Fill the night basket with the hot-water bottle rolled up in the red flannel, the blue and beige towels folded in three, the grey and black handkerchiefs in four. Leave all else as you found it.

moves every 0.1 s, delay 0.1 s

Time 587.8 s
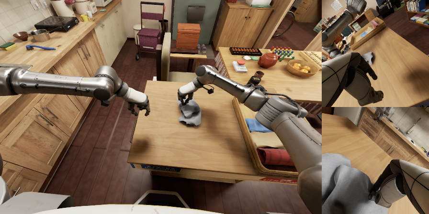C552 R534657383499600500400499490000t517539634i519551634m507548568r488546560e598590312 L475630342500600500400500499018t515473634i516425636m507454580r489456571e374554309

R501490500t505538481
R502488500500500501500t505538481
R502488500499500501500t505538481
R501489500499501501500t505538481
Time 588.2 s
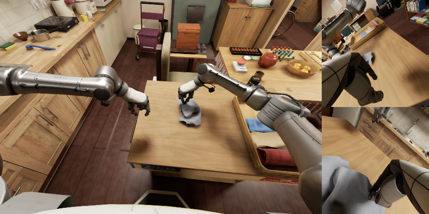C552 R534653383497600500400497491000t517539634i519551634m507548568r488546560e600588312 L475630342500600500400500499018t515473634i516425636m507454580r489456571e373554308

R501491500500501501500t505539481
R501493499t505539481
R501495499t505539481
Rt505538481
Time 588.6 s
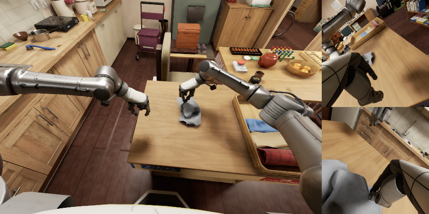C552 R535650383496600499400496492000t517539634i519551634m507548568r488546560e601587312 L475630342500600500400500499018t515473634i516425636m507454580r489456571e373554308

R500498499t505539481
Rt505539481
Rt505539481
Rt505539481
R501499499t505539481
R502496500500500501500t505539481
R503492502500501501500t505539481i507466479
